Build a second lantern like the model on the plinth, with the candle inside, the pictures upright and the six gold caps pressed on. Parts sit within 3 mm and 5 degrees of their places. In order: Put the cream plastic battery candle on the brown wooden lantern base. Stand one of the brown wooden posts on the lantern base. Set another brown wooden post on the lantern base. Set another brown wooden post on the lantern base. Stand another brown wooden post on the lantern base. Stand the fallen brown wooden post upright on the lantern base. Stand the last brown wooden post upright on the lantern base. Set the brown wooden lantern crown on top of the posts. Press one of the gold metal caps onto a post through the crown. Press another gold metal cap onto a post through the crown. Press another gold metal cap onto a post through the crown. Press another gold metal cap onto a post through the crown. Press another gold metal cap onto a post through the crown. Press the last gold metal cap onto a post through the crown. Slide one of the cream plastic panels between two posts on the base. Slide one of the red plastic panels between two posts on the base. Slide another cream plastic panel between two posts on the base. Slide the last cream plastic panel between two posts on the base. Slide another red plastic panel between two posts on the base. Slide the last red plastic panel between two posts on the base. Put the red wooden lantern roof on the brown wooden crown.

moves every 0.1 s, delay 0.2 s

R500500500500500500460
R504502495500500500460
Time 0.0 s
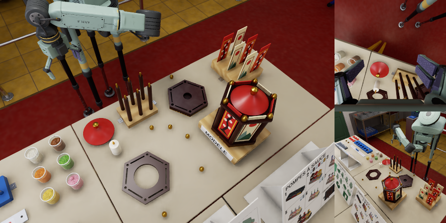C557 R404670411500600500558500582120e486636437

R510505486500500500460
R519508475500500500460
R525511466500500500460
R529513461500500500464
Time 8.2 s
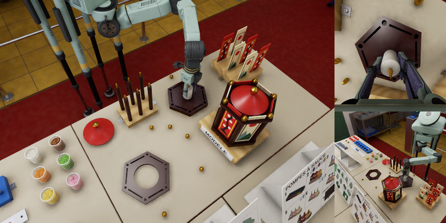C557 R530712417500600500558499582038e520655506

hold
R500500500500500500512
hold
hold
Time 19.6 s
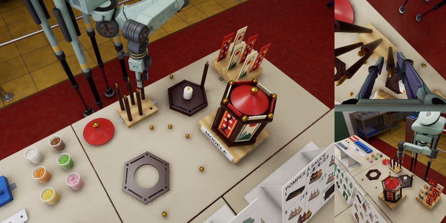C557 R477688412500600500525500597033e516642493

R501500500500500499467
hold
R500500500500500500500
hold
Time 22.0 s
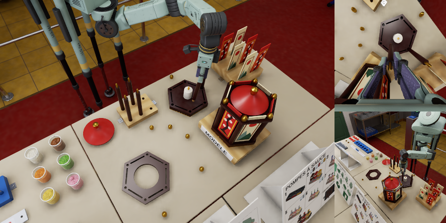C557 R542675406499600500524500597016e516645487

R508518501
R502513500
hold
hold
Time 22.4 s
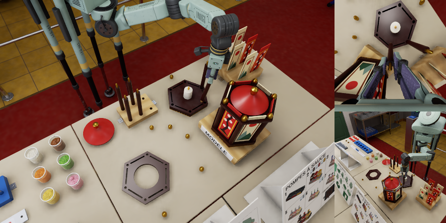C557 R550678407500600499524500597016e517647485

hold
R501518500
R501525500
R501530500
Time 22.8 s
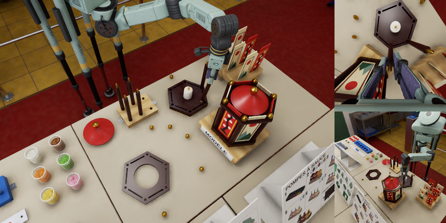C557 R551678407501600499524500597016e517647485

R502531500
R501532500500500501500
R501531500
R500525500
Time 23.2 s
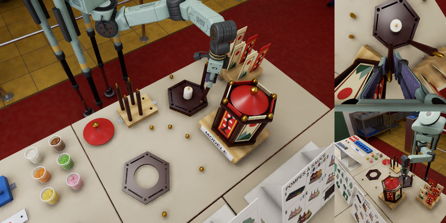C557 R551685407501600499524501597016e518650486

hold
hold
hold
R500510500501500501517
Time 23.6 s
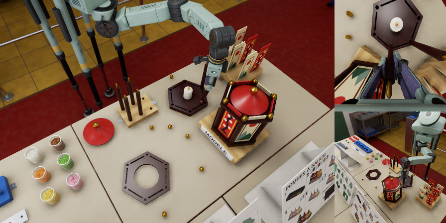C557 R551689407500600499524501597017e519653488

hold
hold
hold
R499499500
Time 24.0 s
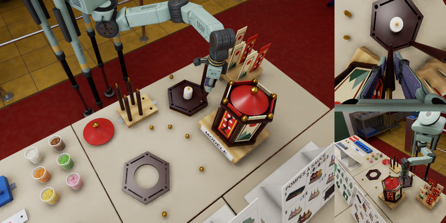C557 R551692407500600500524500597024e519654488

hold
hold
hold
hold
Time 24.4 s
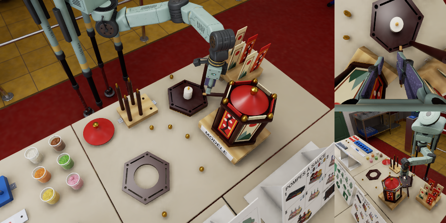C557 R551692407500600500524500597033e519654488

hold
hold
hold
hold
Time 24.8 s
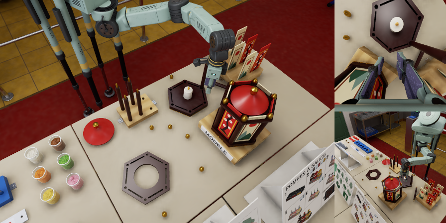C557 R551691407500600500524500597033e519654488

R500488500
R500474500
R500457500
R497451500
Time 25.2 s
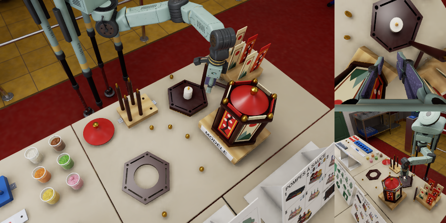C557 R551688407499600500524500597033e519653488

R482459500
R465472501
R452486501
R446494499
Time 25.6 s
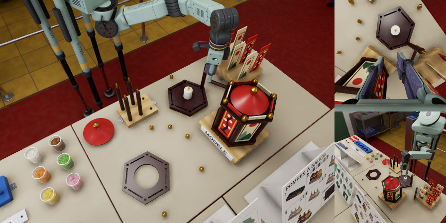C557 R546671407499600500524501597033e516644484

R443500495500500500500e498492509
R444500491
R444499487
R444499483
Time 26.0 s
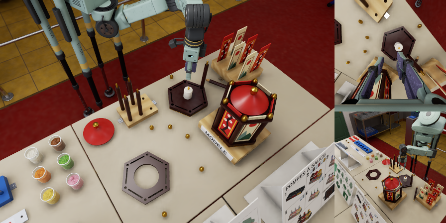C557 R524668406501600499524500597033e515640489

R444500481
R444500481
R446499482
R448500482500500500500
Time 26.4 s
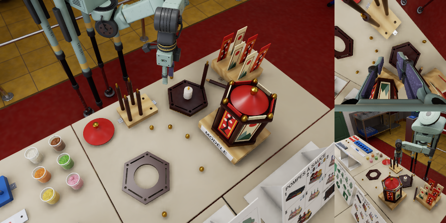C557 R501668399501600500524500597033e513637485

R451504483
R458511485
R475520491
R490527497
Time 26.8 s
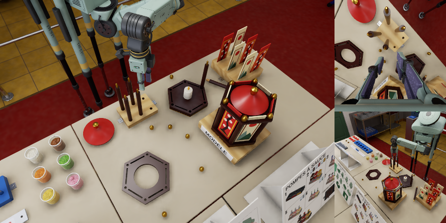C557 R480668391501600500524500597033e508633474

R499531500
R501531500
R500529500
R501525500
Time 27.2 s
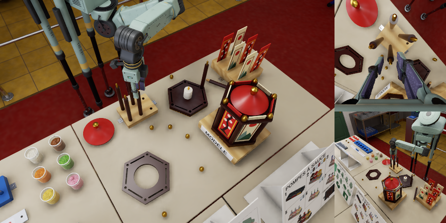C557 R476680390501600500524500597033e509637471

R500515501
R500506500
hold
hold
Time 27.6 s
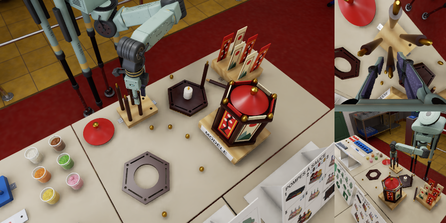C557 R476688390501600500524500597033e512641472

R500500500500500500466
hold
hold
hold
hold
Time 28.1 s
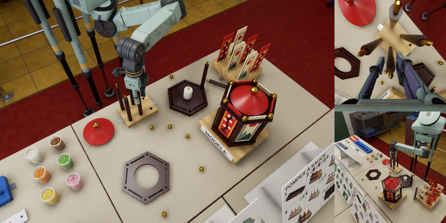C557 R476688390501600500524500597026e512641472

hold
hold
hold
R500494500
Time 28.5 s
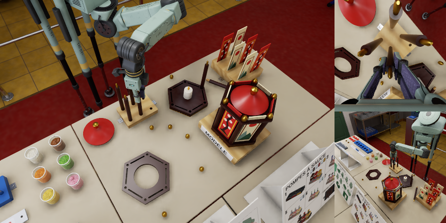C557 R476688390501600500524500597016e512641472

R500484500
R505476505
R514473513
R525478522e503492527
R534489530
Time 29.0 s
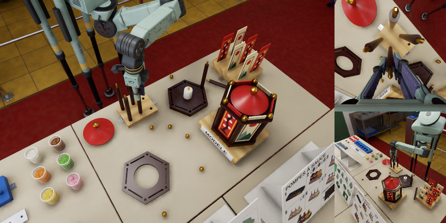C557 R476683390501600500524500597017e511639472

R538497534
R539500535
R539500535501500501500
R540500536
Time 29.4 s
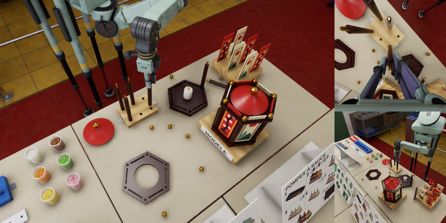C557 R489677402501600499524501597016e514639486

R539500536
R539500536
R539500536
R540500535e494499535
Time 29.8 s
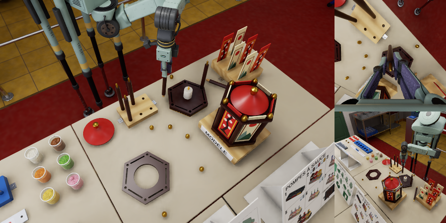C557 R505677416500600499524501597016e516643502

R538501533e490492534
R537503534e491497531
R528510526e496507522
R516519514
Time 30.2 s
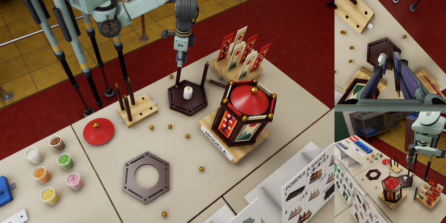C557 R521677431499600500524501597016e514644517

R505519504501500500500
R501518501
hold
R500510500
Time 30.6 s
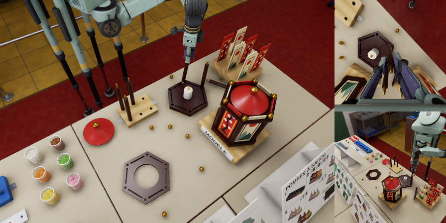C557 R529680438500600498524502597017e513647524

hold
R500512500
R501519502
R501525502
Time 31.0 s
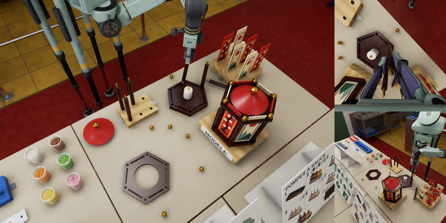C557 R529681438499600498524502597017e513648524

R501528502
R500525501
hold
hold
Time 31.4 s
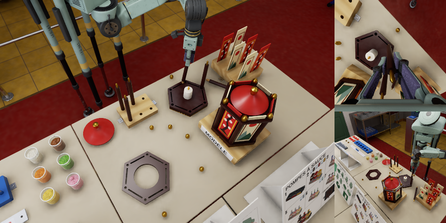C557 R530686439499600498524503597018e514651525

hold
hold
R500508500502500500515
hold
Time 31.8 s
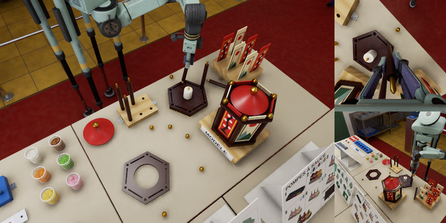C557 R529689439499600498524502597017e514652526

hold
hold
hold
hold
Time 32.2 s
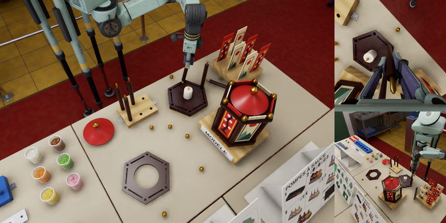C557 R530689439499600498524502597017e514652526

hold
hold
hold
hold
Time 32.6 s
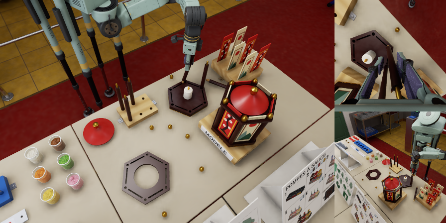C557 R529691439499600499524501597033e514652526

hold
hold
hold
hold
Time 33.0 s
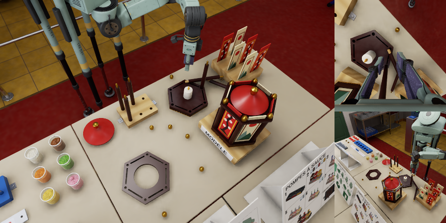C557 R529691439499600500524501597033e514652525

R500489500
R500476500
R500460500
R497453499
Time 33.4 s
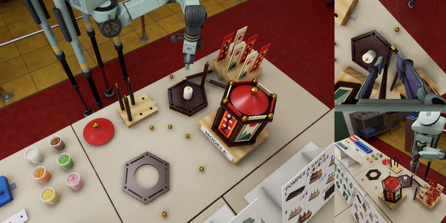C557 R530688439499600500524501597033e514652525

R486457493
R473471486
R461484479
R455494475e497484481
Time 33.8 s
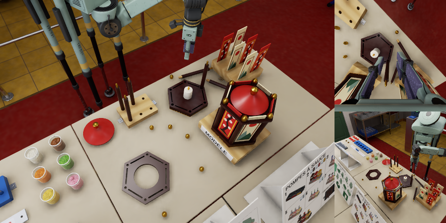C557 R526671437499600499524501597033e512643522

R452499473
R452499474
R452499474
R452500474
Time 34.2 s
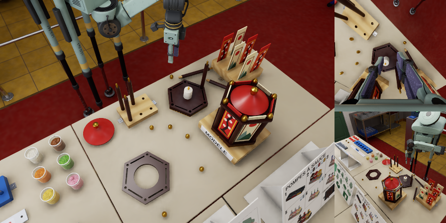C557 R507668427500600500524500597033e511636514

R451500473e502497464
R451500474500500500500e502498462
R452500474e501501458
R453500475e499502457
